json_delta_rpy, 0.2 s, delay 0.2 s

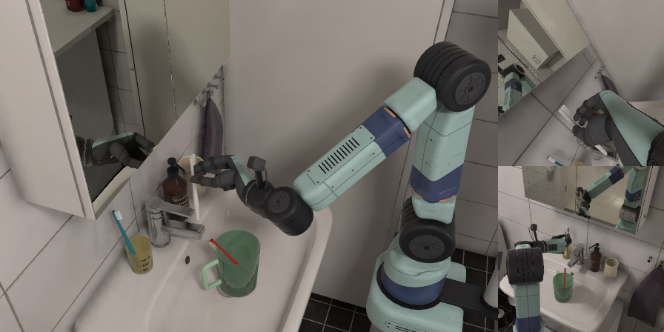R 504 145 272, 94 16 -28, 18 -98 5, 5, tips 16 36 124, 24 57 125, 7 55 126, -10 43 56, -22 41 51. Camera 110 919 1015, 26 -72 -64, -94 -34 0

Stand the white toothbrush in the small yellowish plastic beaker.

{"arm": {"position": {"x": 34.7, "y": 19.9, "z": -15.3}, "rotation": {"roll": -0.3, "pitch": -0.6, "yaw": 0.2}, "grip": 0.00}}
